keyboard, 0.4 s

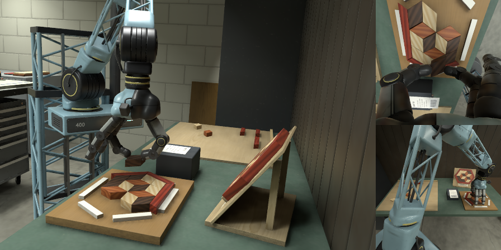R -118 261 782, 0 100 1, -98 -1 19, 26, tips 0 -27 158, 30 108 169, 0 22 160, -30 109 169. Base. Camera 361, 1 21 98, 100 -6 0

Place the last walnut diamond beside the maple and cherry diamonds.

> a28 f19 s80 e2 x15
